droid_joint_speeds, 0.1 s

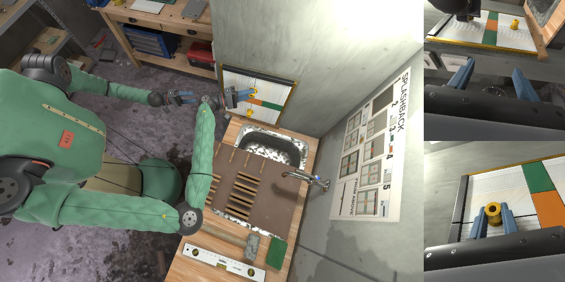R joints 68 18 -85 98 -25 -78 -2, 901 121 318, 100 3 6, 6 -4 -100, 24. L joints -14 33 -15 137 -30 -34 138, 612 240 197, 99 -12 0, 1 8 -100, 70. Torso joints 867. Base. Camera 735 -379 1053, -5 38 -93, 99 -12 -10

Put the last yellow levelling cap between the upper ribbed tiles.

[-0.05, 0.00, 0.30, 0.09, 0.73, 0.00, -0.09, 1.00, 0.00, 0.00, 0.00, 0.00, 0.00, 0.00, 0.00, 0.37, 0.000, 0.000, 0.000, 0.00]
